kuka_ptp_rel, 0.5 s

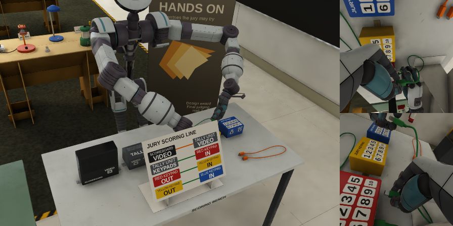R joints 100 14 -123 68 -36 36 131, 729 105 66, -17 3 -99, 25 97 -2, 8, tips 21 43 153, 30 72 155, 6 71 154. L joints 94 71 -109 104 138 -30 119, 667 257 188, 50 -86 0, 14 8 99, 1, tips 22 -43 152, 24 -72 155, 8 -56 81. Torso joints 557. Base. Camera 1816 -719 1268, -70 41 -58, 46 88 6

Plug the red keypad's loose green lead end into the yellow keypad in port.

R: PTP_REL {A1 -0.94, A2 -0.24, A3 0.22, A4 -1.03, A5 0.14, A6 0.30, A7 -0.70}
R: GRIP(0.0)
L: GRIP(0.0)
L: SET_thumb({thumb_x 0.8, thumb_y 0.3, thumb_z 1.2})
